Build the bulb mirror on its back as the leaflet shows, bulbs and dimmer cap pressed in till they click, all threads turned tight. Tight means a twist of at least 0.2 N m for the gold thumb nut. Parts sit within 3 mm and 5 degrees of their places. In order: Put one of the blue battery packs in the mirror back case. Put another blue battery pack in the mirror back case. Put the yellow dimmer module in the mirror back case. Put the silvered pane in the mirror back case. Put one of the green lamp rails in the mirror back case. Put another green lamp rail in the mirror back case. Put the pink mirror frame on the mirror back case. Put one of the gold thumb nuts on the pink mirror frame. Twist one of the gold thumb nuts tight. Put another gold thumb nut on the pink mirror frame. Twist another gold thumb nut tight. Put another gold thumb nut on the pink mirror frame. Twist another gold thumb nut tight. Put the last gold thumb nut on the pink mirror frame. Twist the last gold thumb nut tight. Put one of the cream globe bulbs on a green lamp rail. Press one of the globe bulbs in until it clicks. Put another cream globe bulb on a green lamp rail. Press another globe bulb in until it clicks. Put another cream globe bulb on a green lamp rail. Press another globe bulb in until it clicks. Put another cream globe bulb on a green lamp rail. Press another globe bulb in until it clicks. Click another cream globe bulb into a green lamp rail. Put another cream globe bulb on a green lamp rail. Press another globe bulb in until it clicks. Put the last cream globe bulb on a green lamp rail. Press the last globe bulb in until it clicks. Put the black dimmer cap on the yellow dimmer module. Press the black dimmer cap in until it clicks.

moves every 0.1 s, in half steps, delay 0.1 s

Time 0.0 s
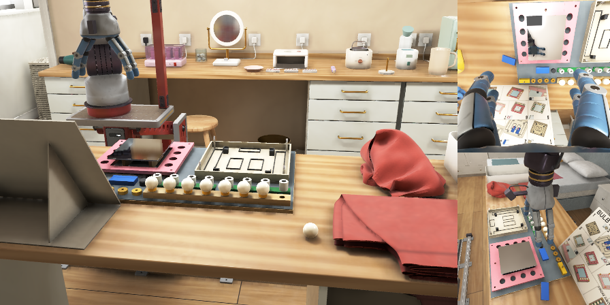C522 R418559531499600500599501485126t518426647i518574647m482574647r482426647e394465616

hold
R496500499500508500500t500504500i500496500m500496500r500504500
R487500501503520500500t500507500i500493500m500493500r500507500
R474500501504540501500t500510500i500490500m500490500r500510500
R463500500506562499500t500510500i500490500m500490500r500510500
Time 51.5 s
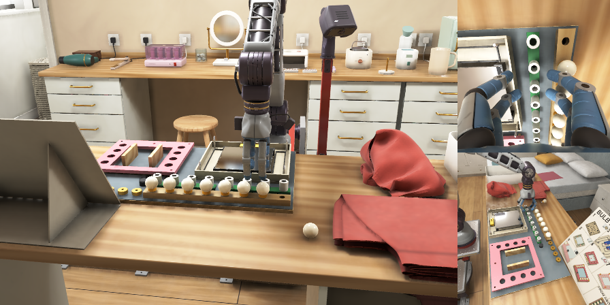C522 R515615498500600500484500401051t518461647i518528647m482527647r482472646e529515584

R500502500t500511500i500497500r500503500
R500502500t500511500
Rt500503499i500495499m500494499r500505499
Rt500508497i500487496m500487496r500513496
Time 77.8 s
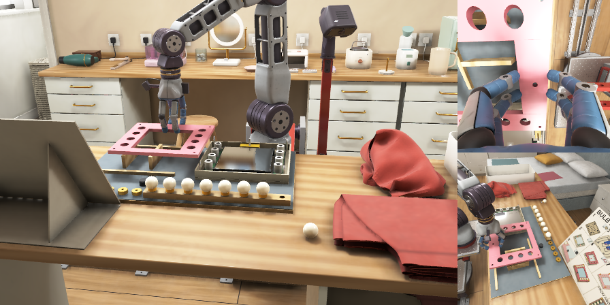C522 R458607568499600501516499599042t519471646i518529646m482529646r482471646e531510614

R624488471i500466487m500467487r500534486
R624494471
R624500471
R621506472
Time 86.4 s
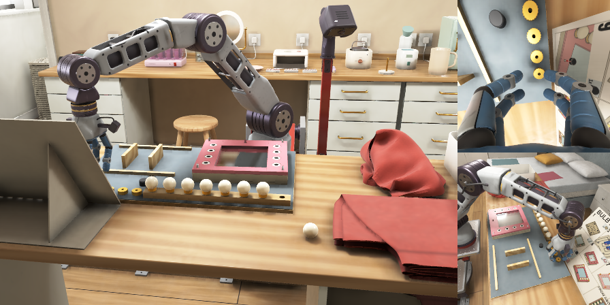C522 R409617501501600501479501402033t519475646i518524646m482525646r482475647e478541564

R487524493499488502500
R498514499
R500508500
hold
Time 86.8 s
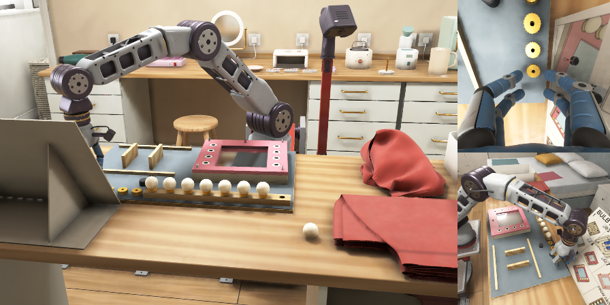C522 R407621500500600501485501401033t519475646i518524646m482525646r482475647e477543563

hold
R500510500498500499500
R501520498
R500522500
R500516500
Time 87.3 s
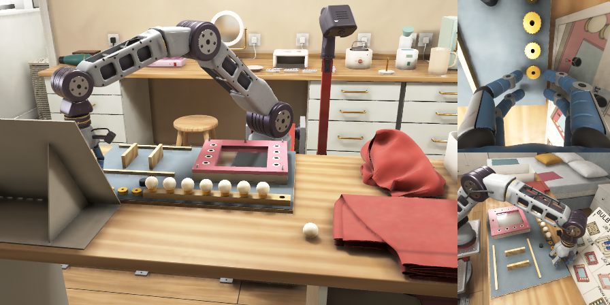C522 R407623500501600500485500401033t519475646i518524646m482525646r482475647e476543563

R500510500
hold
R500500500
hold
Rt500501500i500498500m500499500r500502500
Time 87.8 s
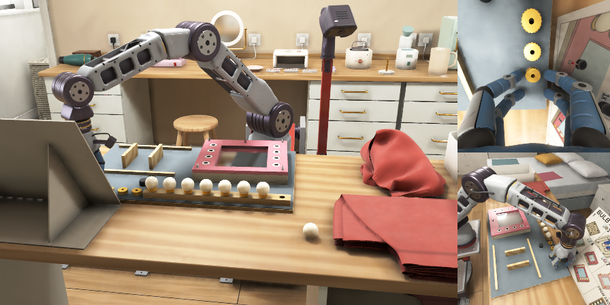C522 R407625500501600500485500401033t519475646i518524646m482525646r482475647e476544562

R500502500t500505500i500495500m500496500r500505500
Rt500508500i500492500m500492500r500508500
Rt500509500i500495500m500490500r500505500
Rt500504500i500495500m500496500r500505500
Rt500499500i500500499m500496500r500504500
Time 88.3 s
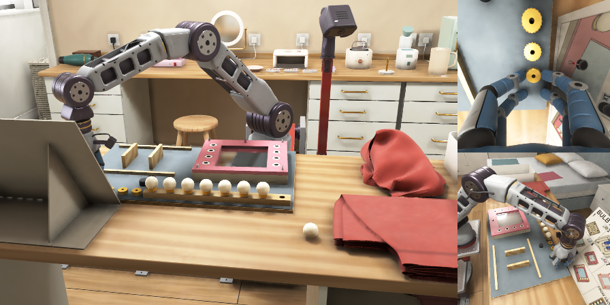C522 R407626500501600500485500401022t519482647i518520647m482517646r482482647e476544562

Rt500505498i500492497m500495498r500507498
Rt500511496i500484494m500488495r500513495
Rt500516494i500479492m500483492r500517492
Rm500487494
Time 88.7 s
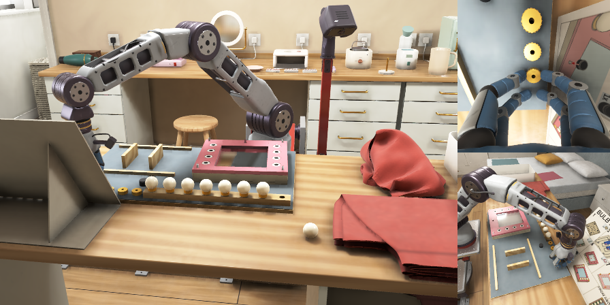C522 R407626500501600500485500401019t519482647i518518646m482507642r482494643e476544562

R500498500t500515494i500479492m500491496r500509496
R502482501500498500500t500511496i500485495m500497499r500503499
R509464501500490500500t500507498i500490498m500502502r500498502
R526452502500470500500r500498501
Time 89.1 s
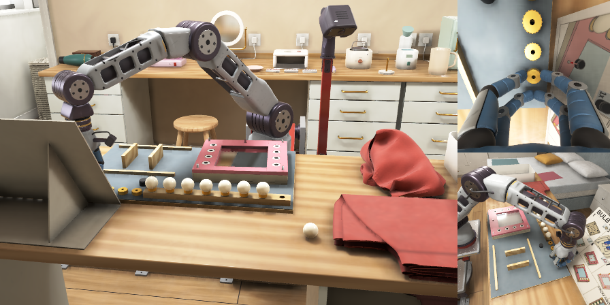C522 R408623500500600500486500401019t519483646i518518646m482506642r482494643e476543563

R545452503500450500500
R561454504500434500500i500489496
R571464504500424500500i500488495m500499499r500501499
R575472505500420500500t500509497i500486495m500497499r500503499
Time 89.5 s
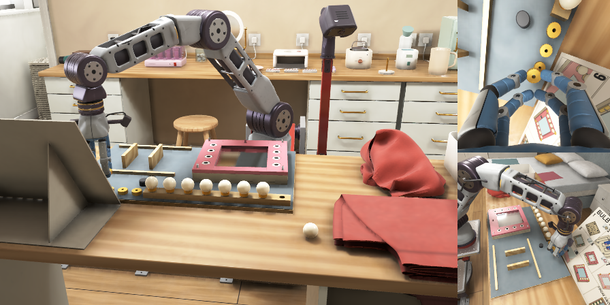C522 R418613501500600500526500403020t519482647i518518647m482508644r482492644e483536566

R577476506500420500500t500511496i500485494m500495498r500505498
R579480507500418500500t500513495i500483493m500494497r500506497
R580484508502418501500t500514494i500481492m500493496r500508496
R582488510502418501500t500515494i500479492m500491496r500509496
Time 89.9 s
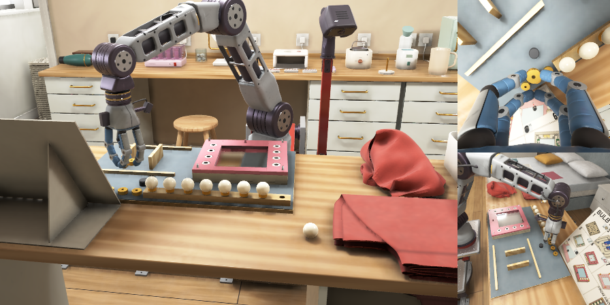C522 R437608502500600500581500442019t519483647i518518646m482506643r482494643e498526573

R583490511501418498500
R584492514501418498500
R584494516500416500500
R585496519500416500500
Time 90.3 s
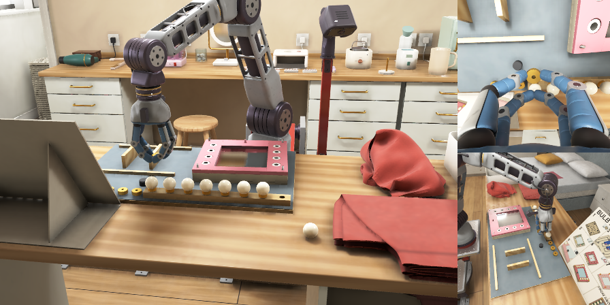C522 R453607504500600501600500492018t519483647i518517647m482506643r482494643e506521577

R583498518501418498500
R582504520501418498500
R580508523501420498500
R566512521500434500500t499514495i500481492m500493497r500507497
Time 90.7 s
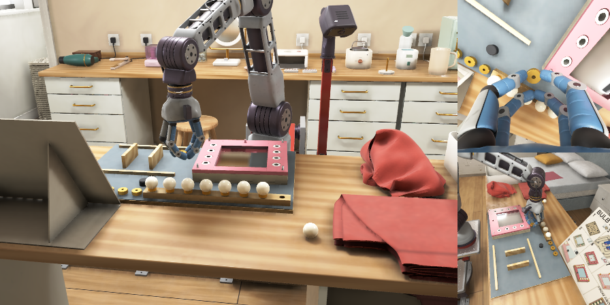C522 R473607509500600501582500557018t519483647i518517647m482506643r482494643e518515587

R548516515500452500500
R527516507501472498500t500512496i500483494m500496498r500504498
R510516503501488498500t500507497i500489496m500501500r500499500
R502512501t500506497i500492497m500503501r500497501
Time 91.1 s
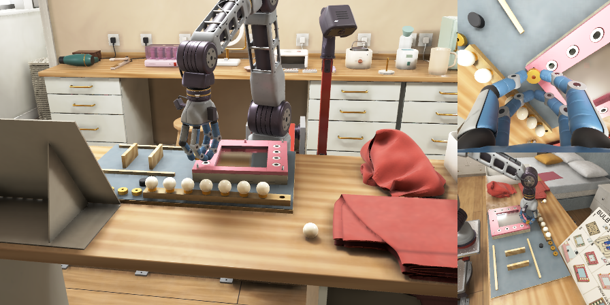C522 R480610511500600501566499575019t519483647i518518647m482507643r482494643e521514590

R500506500m500503501r500497501
Ri500491497m500501501r500499501
Rt500507498i500490497
Rm500499500r500501500
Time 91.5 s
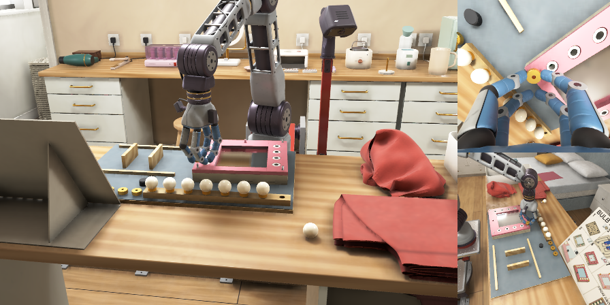C522 R480611511500600501566499575020t518483646i518518647m482509644r482491644e520514589

Rm500499499
Ri500489496
hold
hold
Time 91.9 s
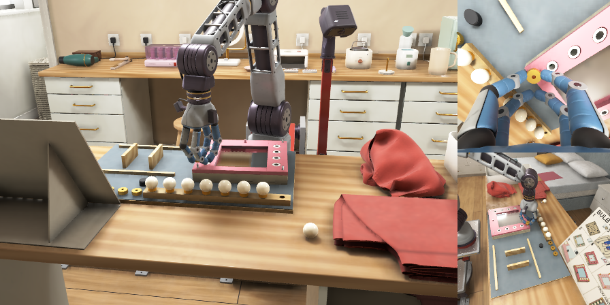C522 R480611511500600501566499575020t518483647i518518647m482508643r482492644e520514589

R499504502
R497508500
R497510500500502500500
R500510500
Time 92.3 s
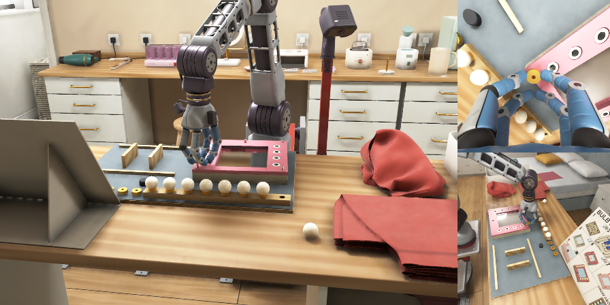C522 R480612511500600501566499575019t518482647i518518647m482508643r482492644e520514589

R500510500
R500512500
R500508500
R500504500
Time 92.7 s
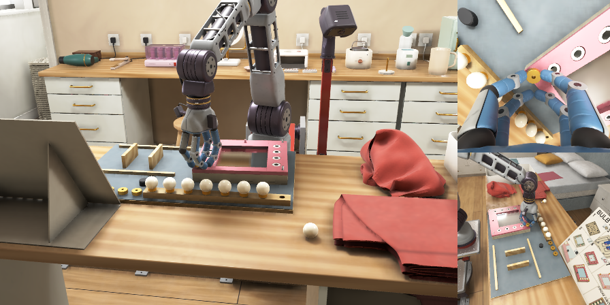C522 R480615511500600501566499575020t518483647i518518647m482508643r482492644e520515588

Rt500509497i499488496m500498499r500502499
Rt500510496i499485495m500496499r500504498
Rt500512496i499483494m500494498r500506497
Rt500513495i499481493m500493497r500507497
R501500498500502500500t500515494i499479491m500491495r500510495
R500500497500512500500i499479492m500492496
R498502496500530500500t500514494i499479492r500509496
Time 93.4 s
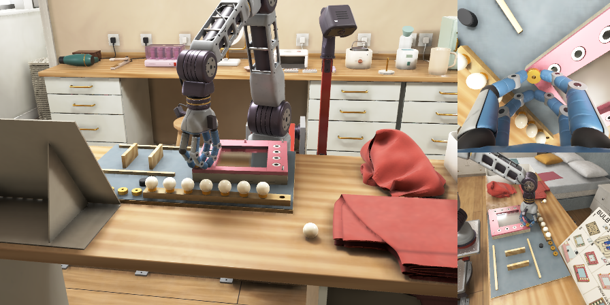C522 R479615511500600501568499574018t519483647i518518647m482506642r482494643e520515588

R492502494500566500500i499479491
R487500493500600500500
R485500494499616502500
R482502497499620502500
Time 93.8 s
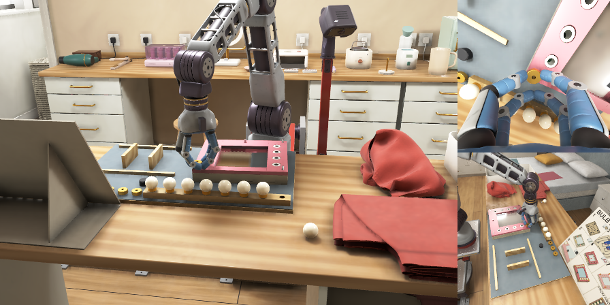C522 R477615510500600501596500527018t519484646i518518646m482506643r482494643e519515587

R483500500500620500500
R485500504500618500500
R487500508499618502500
R487500511499618502500
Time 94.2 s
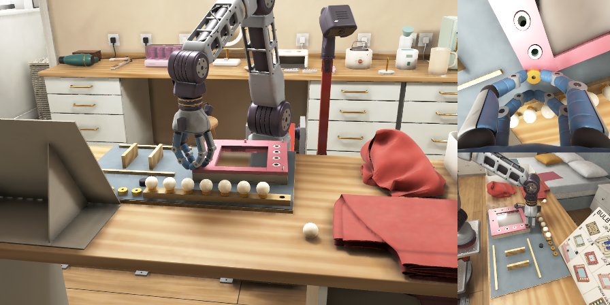C522 R474615511500600501575501434018t519483646i518517646m482506643r482494643e517515587

R489500515500620500500i499480492
R494500515500620500500
R498500516500618500500
R501500516500618500500
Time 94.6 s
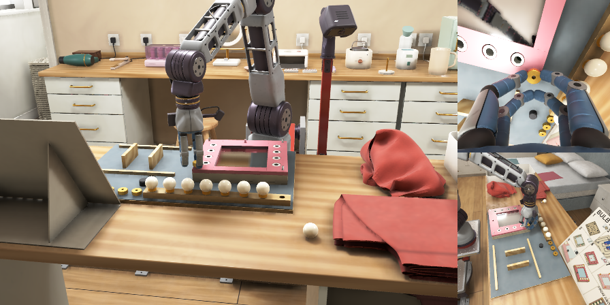C522 R473615514500600501508501400018t519483646i518517646m482506643r482494643e518515588

R504500515502618501500
R507500515500618503500
R511500513499620502500i499480492
R515500511500620500500i499480492
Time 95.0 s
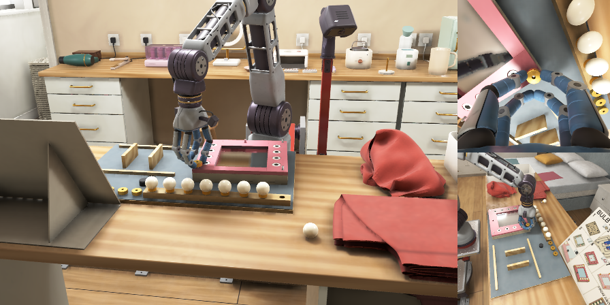C522 R474615517499600501428500430018t519483646i518518646m482506643r482494643e519514590

R515500506500618500500i499480492
R516500504500618500500i499479492
R517500500500618500500i499479492
R515502496500618500500i499479492
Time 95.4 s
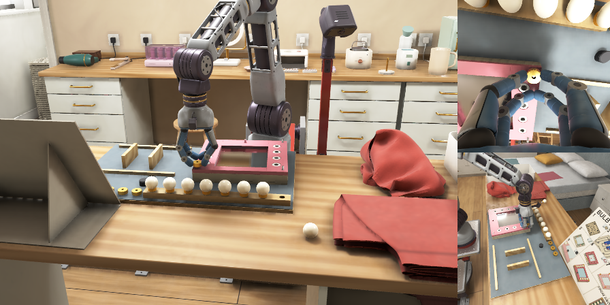C522 R478615518500600501402500522018t519484646i518518646m482506643r482494643e521513593

R515502493500620500500i499479492
R513500489500620500500i499479492
R512500487502618501500i499480492
R509502484502618501500i499480492
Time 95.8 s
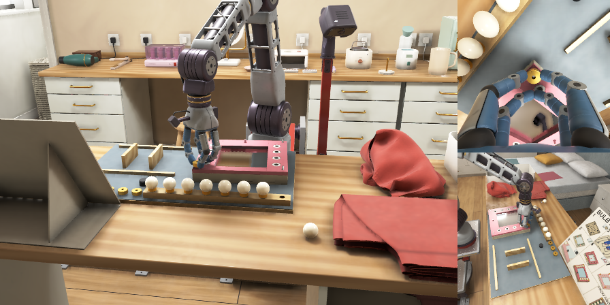C522 R480615516500600501446499584018t519484646i518517647m482506643r482494643e521513592

R503502485499612502500i499479492
R501500486499600502500i498479491
R500500490500562500500i498479491
Ri498479491
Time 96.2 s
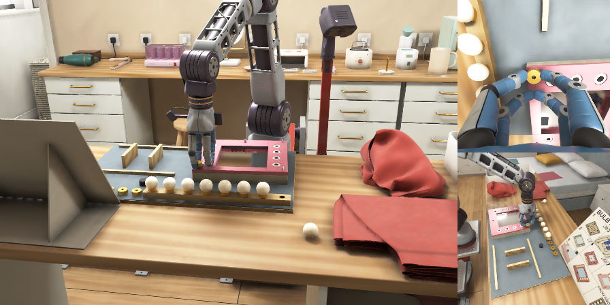C522 R480615513499600501521499598018t519484646i518518647m482506643r482494643e521514590

Ri498479491
Ri498479491
Rt500511496i499484494m500494497r500507497
R502502501500494500500t500504499i500494498m500498499r500502499
R502502501500482500500t500499500i500501500m500501500r500499500
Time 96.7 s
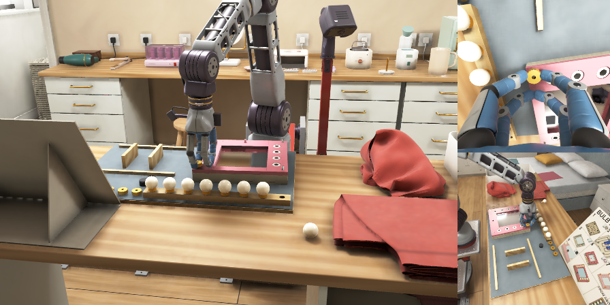C522 R480615513499600501522499597018t519484646i518518647m482506643r482494643e521514590

R503500507500444500500
R501500513501406498500t500499500m500501500r500499500
R497500518500388497500i500500499m500501500r500499500
R494500515498384499500t500497500i500502500m500503500r500497500
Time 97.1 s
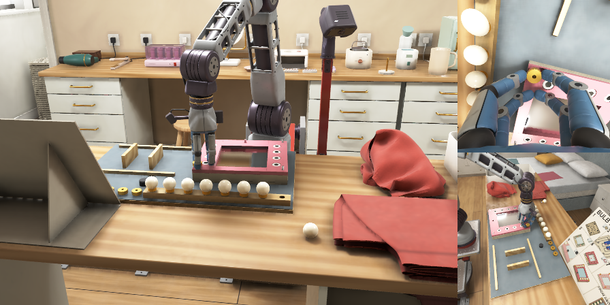C522 R481615515500600502474498596022t519482647i518520647m482508643r482492643e521514591

R491498513500384500500t500495500i500504500m500508502r500492502
R487500511500384500500i500504500m500511503r500489503
R484500508501384498500t500498500i500502500m500510503r500490503
R484498506501384498500i500499500m500507502r500493502
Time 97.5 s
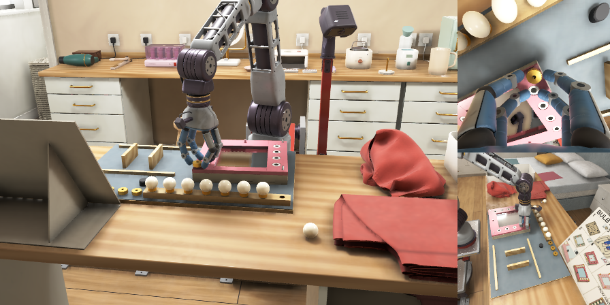C522 R478615518500600501406499533031t519477647i518524647m482517645r482483646e521513593

R484500501500384500500t500501500m500504501r500496501
R484500498500384500500m500503501
R485500494500384500500r500498500
R486498492500384500500
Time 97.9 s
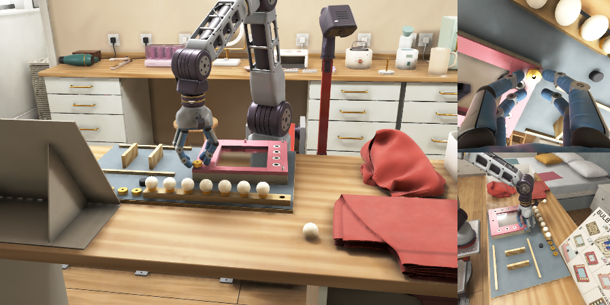C522 R475615518499600501414500450028t519478647i518522647m482521647r482479647e520514591

R488498489501384498500
R491500486501384498500
R493502485500384500500
R496500485500384500500
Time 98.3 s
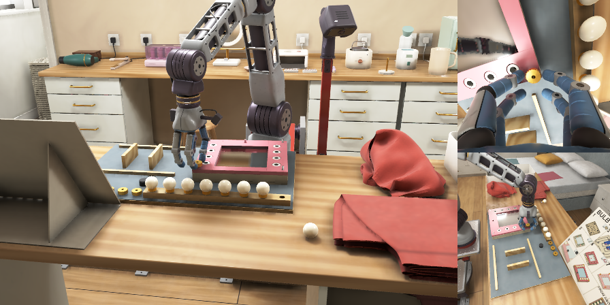C522 R473615515500600501472501404028t519478647i518522647m482522647r482478647e518514589

R502500484501384498500
R504500484501384498500
R508500486500384500500
R511500488500384500500
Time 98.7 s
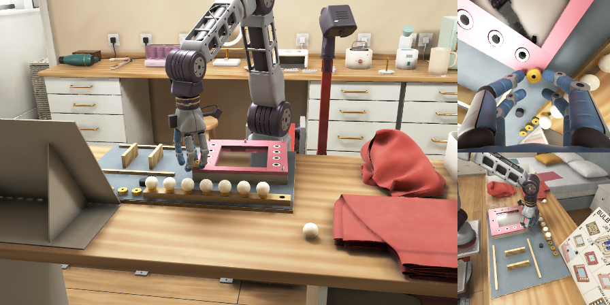C522 R473615512500600502554501416028t519478647i518522647m482522647r482478647e517515587

R513498489500384500500
R513500492501384498500
R515500496501384498500
R517500500498384499500
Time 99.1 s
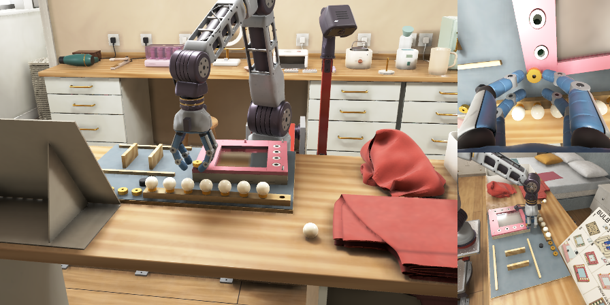C522 R476615510499600502600501498028t519478647i518522647m482522647r482478647e518515586

R518498503498390499500
R514500505500404500500
R506500505500440500500
hold
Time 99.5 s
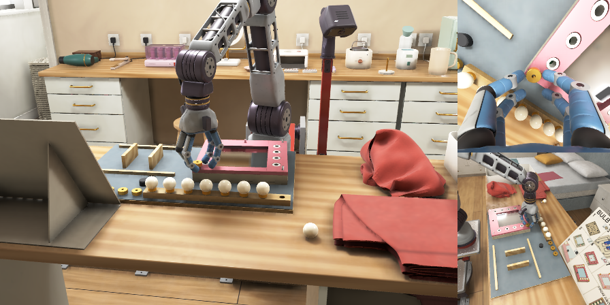C522 R479615511499600501581500558028t519478647i518522647m482522647r482478647e519515588

R500500500
hold
Rt500502500i500498500m500498500r500502500
R501500498t500505500i500495500m500494500r500505500
R503500500500502500500t500505500i500495500
R501500498500508500500t500505500i500495500m500494500r500505500
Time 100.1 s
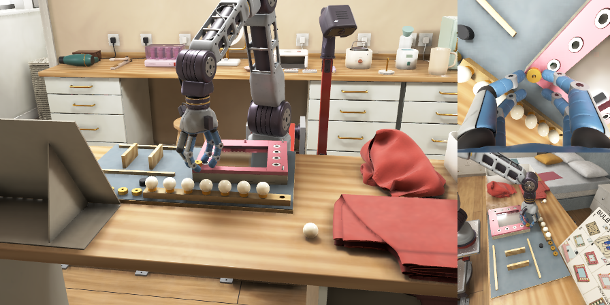C522 R479615511499600501579500561023t519481647i518520647m482519647r482481647e520515588

R498500499500520500500t500503499i500496499m500496499r500503499
R492502494500556500500t500508497i500489496m500490496r500509497
R485502494500594500500t500513494i500481492m500484492r500516493
R481500496500612500500t500515494i500479491m500484492r500516493
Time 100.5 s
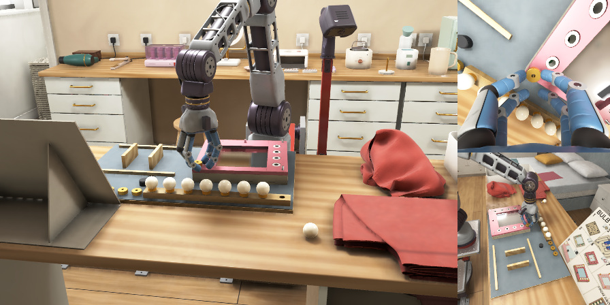C522 R478615510499600501590500544021t519482647i518519647m482513646r482485646e519515587

R481500499500616500500t500515494i500478491m500488495r500512495
R480500503500616500500
R483500507500616500500m500492497
R485498511499616502500
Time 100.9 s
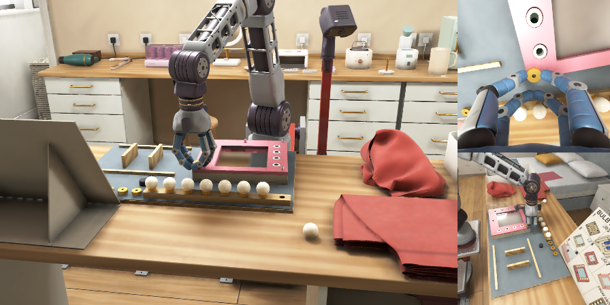C522 R475615510500600501592500462019t519483646i518518647m482505642r482493643e517516586

R486498512500616503500
R489500515502616501500
R493500517500616500500
R496498519499616502500
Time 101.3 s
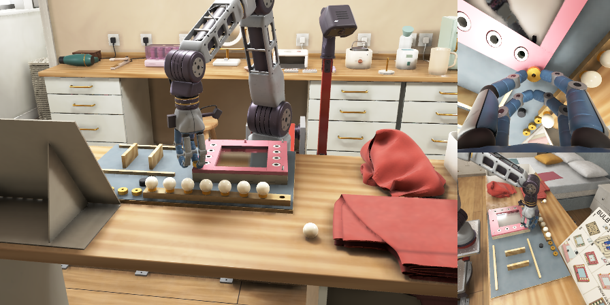C522 R472615513500600502520501402019t519483646i518518647m482505642r482493643e517515588

R500498520499616502500
R504500518500616500500t499514495i500480492m500493497r500508497
R508500516500616500500
R512500514502616501500
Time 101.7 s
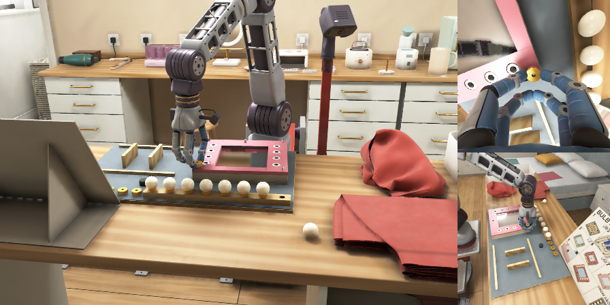C522 R473615517500600501439501421019t519483647i518517647m482505643r482493643e519514591

R515500513502616501500t500514495i500482493m500494497r500507497
R516500509500616500500t500513495i500483493m500495497r500506497
R516500504499616502500m500495498
R519500501500616503500t500512495i500484494m500496498r500505497
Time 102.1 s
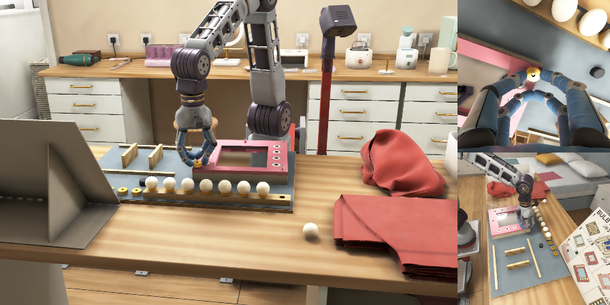C522 R476615519500600501400500495019t519482647i518517646m482505643r482493643e521513593

R518500496502616501500i500485494r500504498
R516500492500616500500r500505498
R514500491500616500500
R512500487500616500500t500515494i500483493m500493497r500507497
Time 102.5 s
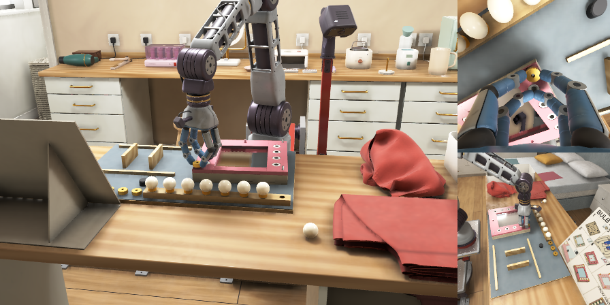C522 R479615518500600501423499564019t519482647i518517646m482505643r482493643e521513593

R509500484500614500500i500482493
R504500484502610501500
R501500486502598501500
R499500492499560502500
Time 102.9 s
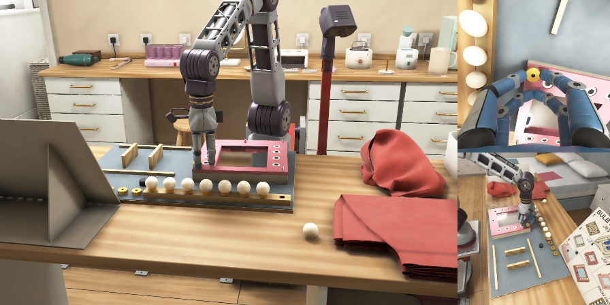C522 R481615514500600501497499600019t519482647i518517646m482505643r482493643e521514591

Rt500512496i500485494m500496498r500505498
R500500500500504500500t500511496i500486495m500498499r500503498
Rt500512495i500485494m500496498r500505497
Rt500514495i500483493m500494497r500506497
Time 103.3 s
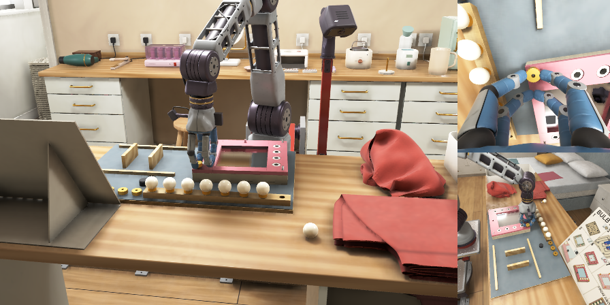C522 R481615513500600501524499597019t519482647i518517647m482506643r482493643e521514590

R502500501500498500500t500509497i500489496m500497499r500503499
R500500503500494500500t500503499i500496499m500499500r500501500
R500500503500482500500t500499500i500501500m500501500r500499500
R500500510500444500500m500501500
